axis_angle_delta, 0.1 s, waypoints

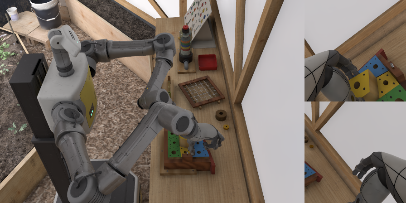R 612 -384 342, 0 0 -100, 94 34 0, 66, tips 12 10 134, 25 92 135, 7 92 135, -11 43 71. L 561 -139 140, 1 0 -100, -100 -3 -1, 48, tips 13 -16 134, 26 -80 135, 7 -81 135, -11 -47 60. Base. Camera 517 -1117 1268, -7 73 -69, 100 3 -7

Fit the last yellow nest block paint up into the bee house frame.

right position: 0.0 0.0 0.0; rotation: -0.16 0.98 0.11 0.4; gripper: 6.6; thumb: 0.0 -0.1 0.0; index: 0.1 0.0 0.0; middle: 0.0 0.0 0.0; ring: 0.0 0.0 0.0
left position: 0.0 0.0 -3.1; rotation: -0.74 0.15 -0.66 0.7; gripper: 3.4; thumb: 0.1 -2.3 -0.4; index: -0.1 1.1 -0.2; middle: 0.0 1.2 -0.3; ring: 0.0 0.0 0.0
base: 0.0 0.0 0.0
